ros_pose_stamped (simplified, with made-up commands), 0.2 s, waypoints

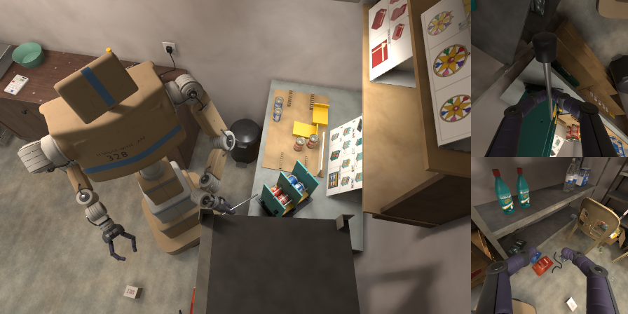R 333 -251 989, 85 11 -52, 17 -98 6, 40, tips 0 -29 146, 0 28 147. L 382 251 961, 25 48 -84, -95 -3 -30, 2, tips 0 10 145, 0 -9 146. Base. Camera 721 95 2306, -38 21 -90, 50 87 -1
right_pose: {position: {x: 0.3334, y: -0.2511, z: 0.9895}, orientation: {x: -0.868, y: -0.087, z: -0.489, w: 0.016}}
right_gripper: {position: 0.0396}
right_thumb: {thumb_x: 0.0000, thumb_y: -0.0287, thumb_z: 0.1458}
right_index: {index_x: 0.0000, index_y: 0.0276, index_z: 0.1466}
left_pose: {position: {x: 0.3816, y: 0.2515, z: 0.9607}, orientation: {x: -0.716, y: 0.639, z: 0.069, w: 0.272}}
left_gripper: {position: 0.0021}
left_thumb: {thumb_x: 0.0000, thumb_y: 0.0097, thumb_z: 0.1453}
left_index: {index_x: 0.0000, index_y: -0.0089, index_z: 0.1461}
base: {forward: 0.0000, left: 0.0000, turn_left: 0.000}

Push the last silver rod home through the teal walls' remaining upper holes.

right_pose: {position: {x: 0.3339, y: -0.2513, z: 0.9893}, orientation: {x: -0.868, y: -0.087, z: -0.489, w: 0.016}}
right_gripper: {position: 0.0398}
right_thumb: {thumb_x: 0.0000, thumb_y: -0.0281, thumb_z: 0.1459}
right_index: {index_x: 0.0000, index_y: 0.0281, index_z: 0.1461}
left_pose: {position: {x: 0.4222, y: 0.2529, z: 0.9666}, orientation: {x: -0.730, y: 0.611, z: 0.081, w: 0.294}}
left_gripper: {position: 0.0000}
left_thumb: {thumb_x: 0.0000, thumb_y: -0.0026, thumb_z: 0.1396}
left_index: {index_x: 0.0000, index_y: 0.0094, index_z: 0.1372}
base: {forward: -0.0001, left: -0.0002, turn_left: 0.000}
